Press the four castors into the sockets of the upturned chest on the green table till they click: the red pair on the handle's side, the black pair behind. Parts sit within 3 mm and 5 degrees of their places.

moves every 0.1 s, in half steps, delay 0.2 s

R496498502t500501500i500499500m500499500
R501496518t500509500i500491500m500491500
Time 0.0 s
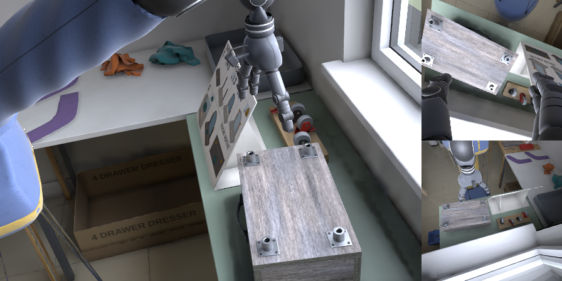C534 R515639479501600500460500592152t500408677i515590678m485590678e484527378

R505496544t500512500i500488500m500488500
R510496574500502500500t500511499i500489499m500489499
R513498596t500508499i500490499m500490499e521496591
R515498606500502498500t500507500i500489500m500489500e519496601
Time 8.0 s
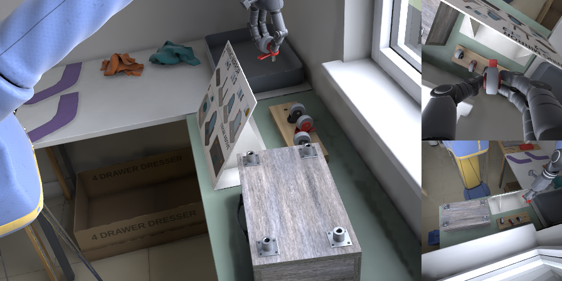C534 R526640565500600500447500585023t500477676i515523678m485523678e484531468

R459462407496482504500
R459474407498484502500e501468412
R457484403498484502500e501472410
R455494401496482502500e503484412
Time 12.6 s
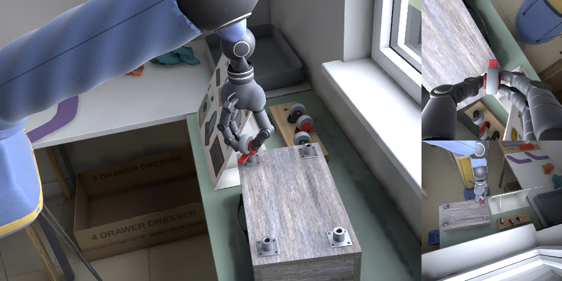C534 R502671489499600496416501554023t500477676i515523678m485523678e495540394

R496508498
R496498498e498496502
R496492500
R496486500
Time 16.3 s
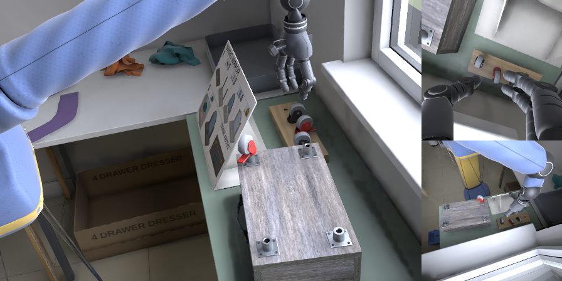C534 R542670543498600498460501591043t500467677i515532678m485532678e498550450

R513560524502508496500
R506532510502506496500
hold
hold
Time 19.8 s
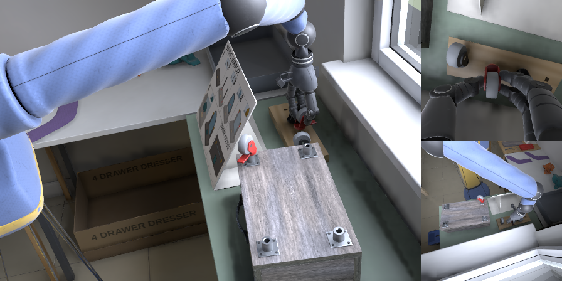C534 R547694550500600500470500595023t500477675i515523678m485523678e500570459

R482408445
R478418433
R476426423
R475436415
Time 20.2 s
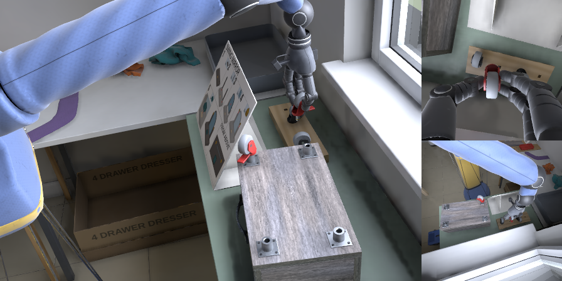C534 R544676541501600501470500595023t500477675i515523678m485523678e500556448

R473442411500500500500e495460408
R471446409
R469450405
R471456403
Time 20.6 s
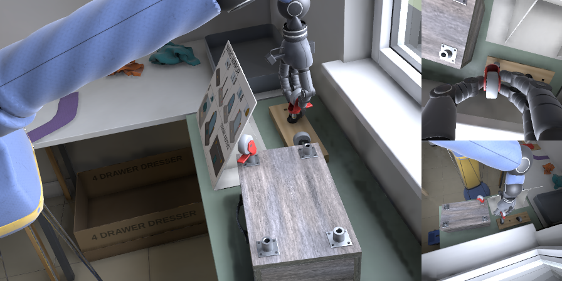C534 R539663522502600501470499595023t500477675i515523678m485523678e499546427

R471462401498500500500e485480404
R469466401e481482405
R467470399e479488403
R469474401e477494403
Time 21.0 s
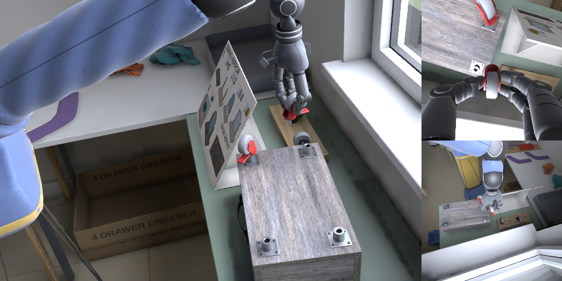C534 R533654501503600501470500595023t500477675i515523678m485523678e496540404

R471478399498500500500e473500401
R469482397e471506399
R469486397e467510397
R469492397500500500500e465516401
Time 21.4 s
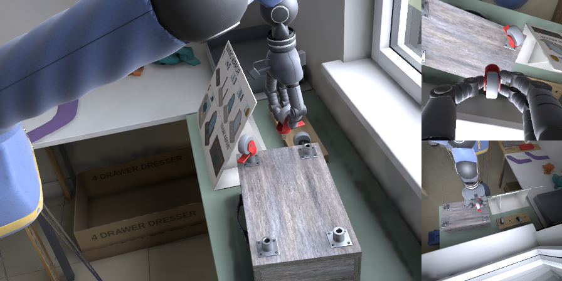C534 R527649479504600501470500595023t500477675i515523678m485523678e490537381

R467498397e461522399
R469502397e459526401
R469508399e459534405
R469514399498500500500e455540405
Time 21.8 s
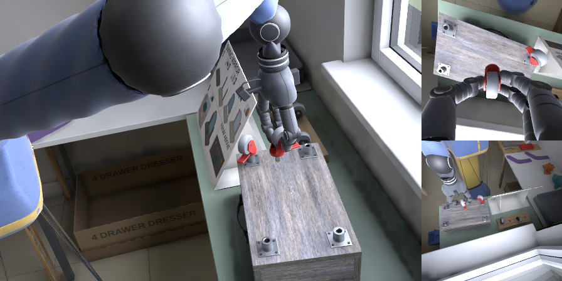C534 R520648456504600502470499595023t500477675i515523678m485523678e481540358

R469522403e455548409
R471530407e455552415
R476530423
R482522449
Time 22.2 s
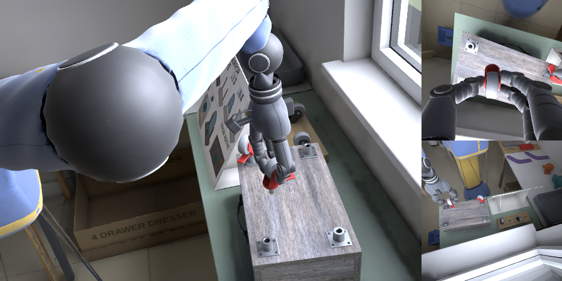C534 R513653434504600502470500595023t500477675i515523678m485523678e471548337

R489512474
hold
hold
hold
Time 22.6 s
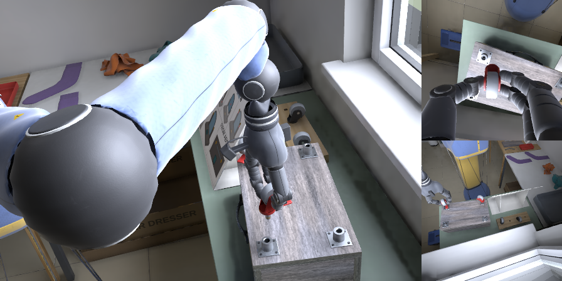C534 R511658424504600502470500595023t500477675i515523678m485523678e464556326

R491502482
R487508464
R487514462
R489518474
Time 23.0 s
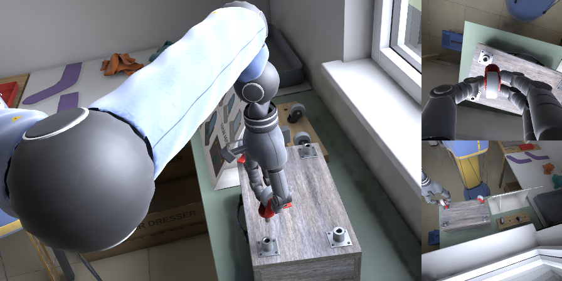C534 R510659422504600501470500595023t500477675i515523678m485523678e464556325

R494518488
R496516498
R498514500
R498512500e498506496
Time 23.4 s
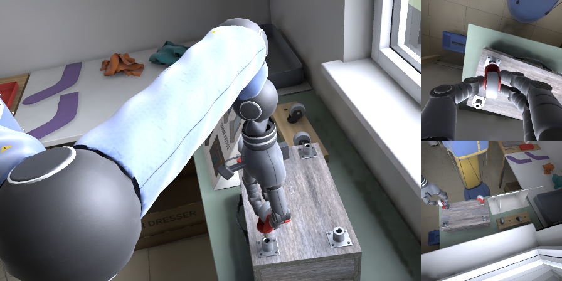C534 R509663417504600501470500595023t500477675i515523678m485523678e460562320

R496510500e496502494
R496508502
R498504502
hold
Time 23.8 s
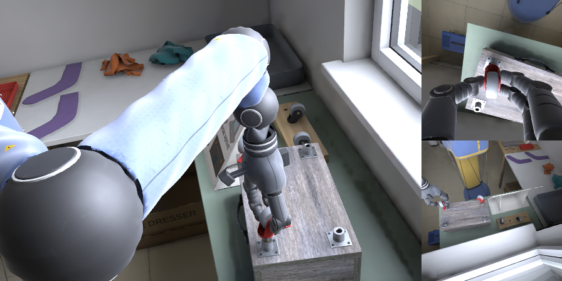C534 R509666417504600501470500595023t500477675i515523678m485523677e460562320

hold
R496496500
R496496500500500498500
hold
R498502502
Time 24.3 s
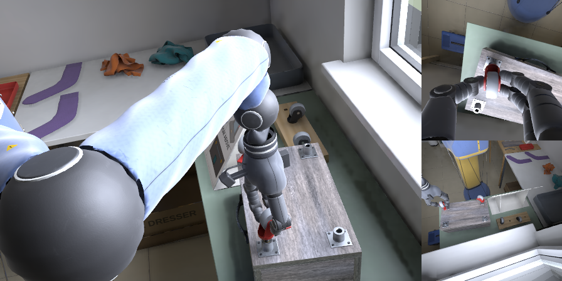C534 R509667417504600501470500595023t500477675i515523678m485523678e461562320

R498510502
R498516500
R498520500
R496518500
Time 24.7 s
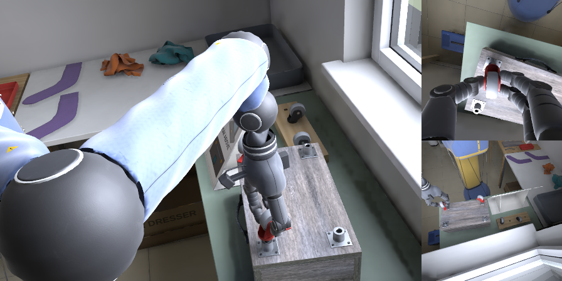C534 R509668417505600501470500595023t500477675i515523678m485523678e461563320

R496518500
R496522500
hold
R498514500
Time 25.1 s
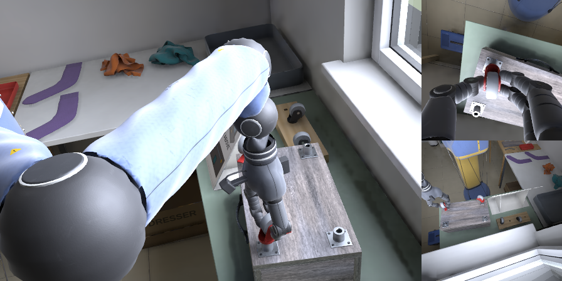C534 R509671417505600501470500595023t500477675i515523677m485523677e461564320

R498504500
R496496500
R498490500
R498488500
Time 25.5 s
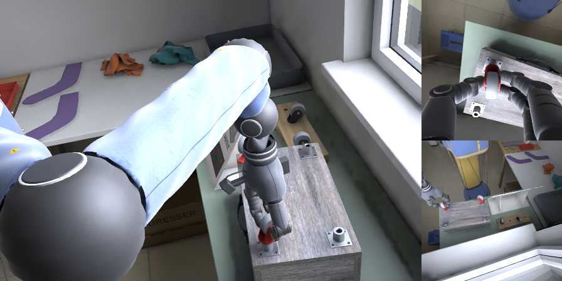C534 R509671417505600501470500595023t500477675i515523677m485523677e461564320

hold
hold
R496494502t500515494i500488496m500488496
R496498500t500501500i500499500m500499500
Rt500499500i500502500m500502500
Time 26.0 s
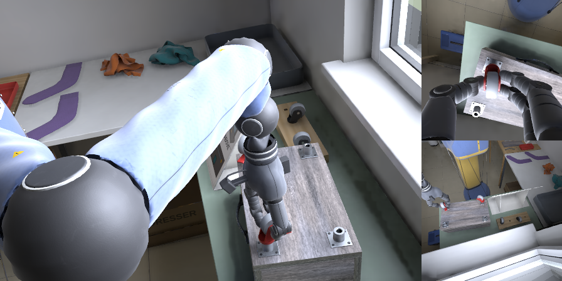C534 R509671417504600501470500595023t500477675i515523678m485523677e461564320

Rt500498500i500503500m500503500
Rt500497500i500503500m500503500
R498498502t500493500i500506500m500506500
hold
